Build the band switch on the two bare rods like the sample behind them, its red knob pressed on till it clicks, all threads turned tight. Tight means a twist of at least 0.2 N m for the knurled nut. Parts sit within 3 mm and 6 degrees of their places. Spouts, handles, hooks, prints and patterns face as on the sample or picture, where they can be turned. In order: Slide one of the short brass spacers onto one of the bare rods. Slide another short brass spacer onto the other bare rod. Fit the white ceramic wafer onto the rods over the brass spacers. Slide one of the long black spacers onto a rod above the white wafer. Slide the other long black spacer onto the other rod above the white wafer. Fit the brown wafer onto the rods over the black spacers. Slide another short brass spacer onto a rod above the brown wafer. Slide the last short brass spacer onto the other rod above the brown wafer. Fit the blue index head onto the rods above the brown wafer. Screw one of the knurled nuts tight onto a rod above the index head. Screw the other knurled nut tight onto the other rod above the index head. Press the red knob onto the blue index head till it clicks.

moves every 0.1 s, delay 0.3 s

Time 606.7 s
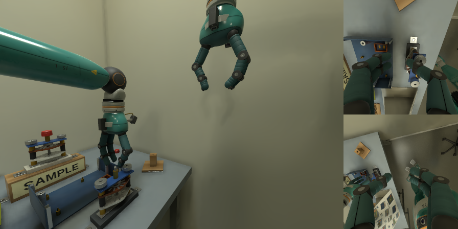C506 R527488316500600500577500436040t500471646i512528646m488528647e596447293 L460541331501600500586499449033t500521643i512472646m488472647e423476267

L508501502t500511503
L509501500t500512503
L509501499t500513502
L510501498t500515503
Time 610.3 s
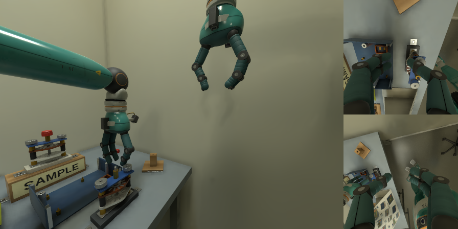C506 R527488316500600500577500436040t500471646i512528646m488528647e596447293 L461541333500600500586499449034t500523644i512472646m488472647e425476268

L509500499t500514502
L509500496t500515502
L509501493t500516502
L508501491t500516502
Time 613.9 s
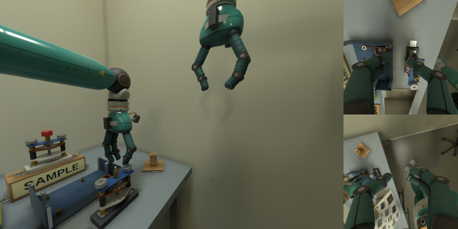C506 R527488316500600500577500436040t500471646i512528646m488528647e596447293 L463541334500600500586500449034t500523644i512472646m488472647e427476268

L510501492t500518503
L510501490t500520503
L509501489t500522503
L508501487t500524503
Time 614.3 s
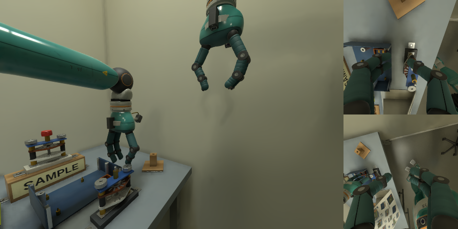C506 R527488316500600500577500436040t500471646i512528646m488528647e596447293 L464541334500600501586500450033t500522644i512472646m488472647e427476268

L507501485t500526503
L500499498500500500500t500528503
Lt500530503
Lt500527502
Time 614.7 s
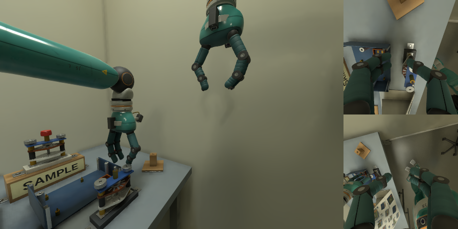C506 R527488316500600499577500436040t500471646i512528646m488528647e596447292 L465541333500600502587501451032t500521643i512472646m488472647e426476267

L505501494
hold
Lt500519501
L505501494t500517501
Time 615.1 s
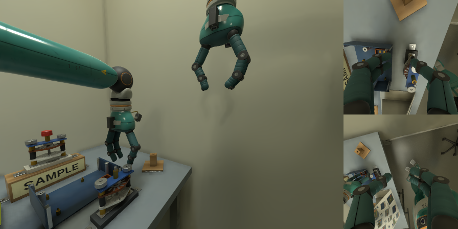C506 R527488316500600500577500436040t500471646i512528646m488528647e596447293 L464541335499600503588502452043t500531646i512472646m488472647e427476268

L503501500t500515501
L499501506t500508500
Lt500488499
L499500503t500483499
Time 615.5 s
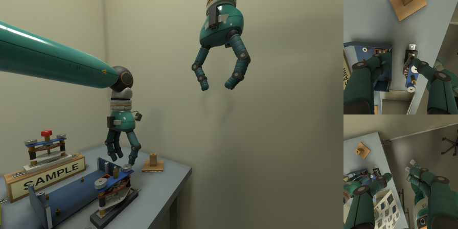C506 R527488316500600500577500436040t500471646i512528646m488528647e596447293 L465541334500600502587501451056t500545647i512472646m488472647e428476269

L499500501t500483499
hold
L502501499t500496499i500502500m500502500
L509502498t500497499
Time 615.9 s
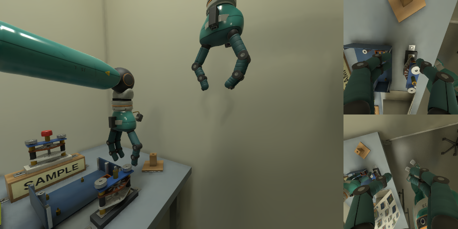C506 R527488316500600500577500436040t500471646i512528646m488528647e596447293 L464541336500600502587501451047t500536646i512472646m488472647e429476269

L515503495t500495498i500505499m500505499
L515502489t500498500i500501500m500501500
L510501484t500495499i500503499m500503499
L503501480t500500501i500500501m500501500
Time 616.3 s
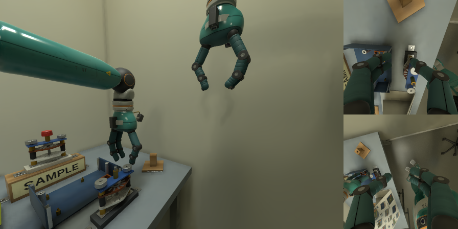C506 R527488316500600500577500436040t500471646i512528646m488528647e596447293 L467541335500600502587501450039t500529645i512473646m488473647e430476269

L499501481i500499501m500499501
L498500489m500498501
Li500499500
L500500500m500499500
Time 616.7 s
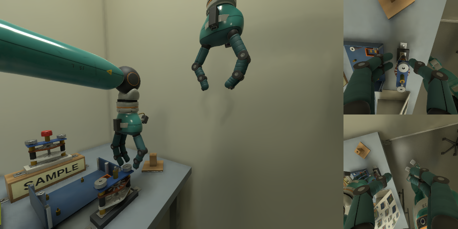C506 R527488316500600500577500436040t500471646i512528646m488528647e596447293 L470542328500600502587501450033t500526645i512475646m488476646e424476268

hold
hold
L500500500500498500500t500499500i500501500m500502500
L501500500500489500500t500495500i500505500m500506500
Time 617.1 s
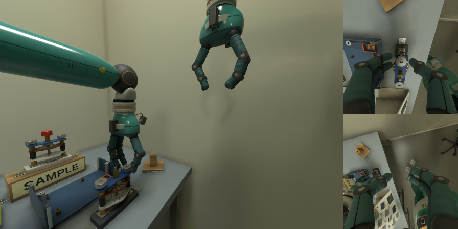C506 R527488316500600500577500436040t500471646i512528646m488528647e596447293 L470542326500600502587501451036t500527646i512474647m488474647e423476267

L501500500500478500500
L501500500500471499500t500498500i500502500m500501500
L500500500501467499500t500496499i500503499m500503499
L500500500501467500500t500499500i500501500m500501500
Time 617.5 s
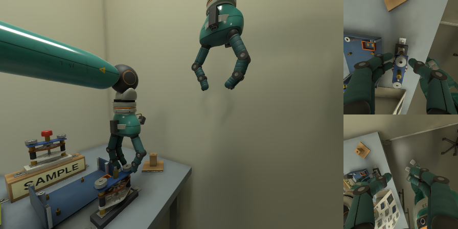C506 R527488316500600500577500436040t500471646i512528646m488528647e596447293 L470542326500600502594501466029t500523645i512477647m488478647e423476267

L500500500500469500500t500496499i500503499m500504499
L501500500500481500500t500494499i500505499m500505499
L500500500500493500500t500501500i500501500m500499500
Lt500502501m500498501
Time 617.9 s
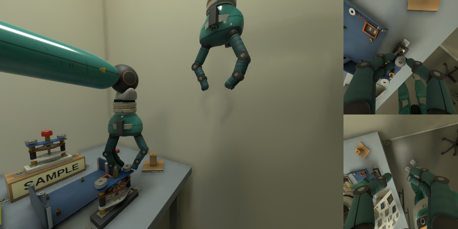C506 R527488316500600500577500436040t500471646i512528646m488528647e596447293 L470542326500600502599500513025t500521645i512479646m488480647e423475267

Lt500503501i500498501
Lt500497501i500503501m500504501
L500500500500501500500t500495500m500506500
Lt500495500i500505500
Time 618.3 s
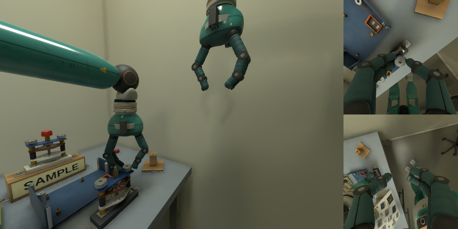C506 R527488316500600500577500436040t500471646i512528646m488528647e596447293 L470542326499600502598500520024t500521646i512480646m488480647e423475267

L500501500500502500500t500499500i500506500m500507500
L500501500500504500500i500503499m500502499
L500501500500508500500t500486495i500509497m500511496
L501501500500514500500t500474487i500517492m500519491
L500500500500524500500t500465480i500524488m500526487
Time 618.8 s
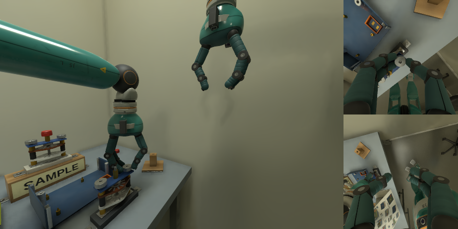C506 R527488316500600500577500436040t500471646i512528646m488528647e596447293 L470542326499600502599500517018t500519646i512484647m488484648e423475267

L500500500499533500500t500467481m500526487
L499500500500538501500
L499499501500539501500t500469482i500525488m500524488
L499499501500539500500
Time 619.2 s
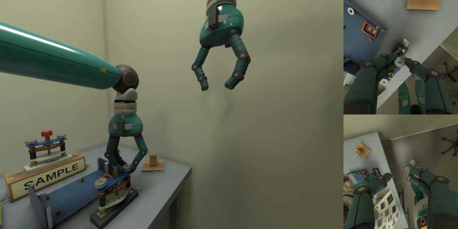C506 R527488316500600500577500436040t500471646i512528646m488528647e596447293 L470542326500600502599500489013t500516645i512485646m488486646e423476267

L500499501500537500500
L500499501500528501500
L500499501500519501500
L500499501500515500500
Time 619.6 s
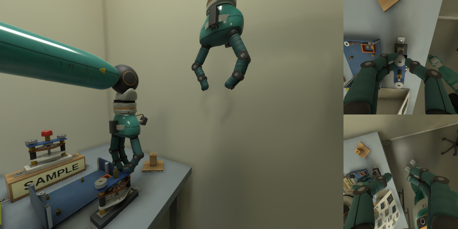C506 R527488316500600500577500436040t500471646i512528646m488528647e596447293 L470542326500600502578501437013t500516645i512485646m488487646e422476267

L500499501500514500500
L500500500500497500500i500526487m500522489
hold
hold
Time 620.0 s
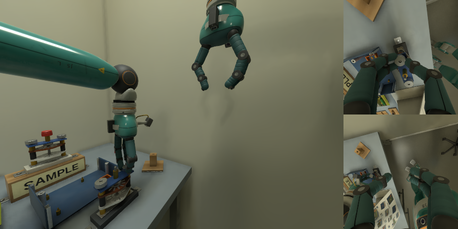C506 R527488316500600500577500436040t500471646i512528646m488528647e596447293 L470542326500600502557502418013t500516645i512485646m488488646e422476267

hold
hold
L500500500500506500500
L500500500500511500500
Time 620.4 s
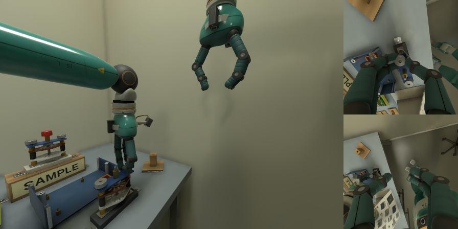C506 R527488316500600500577500436040t500471646i512528646m488528647e596447293 L470542326500600502561502421013t500516645i512485646m488488646e422476267

L500500500500508500500
hold
hold
Lt500476488i500521491m500516493
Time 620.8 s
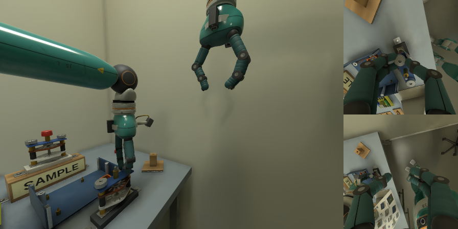C506 R527488316500600500577500436040t500471646i512528646m488528647e596447293 L470542326500600502554502416013t500516645i512484647m488488646e422476267

L500499501t500491497i500508498m500506498
L500498501t500501500i500499500m500499500
Lt500502500i500498500m500498500
L501498500t500503500i500497500m500497500
L501497500t500503499i500496499m500497499
L500492500t500505500i500496500m500493500
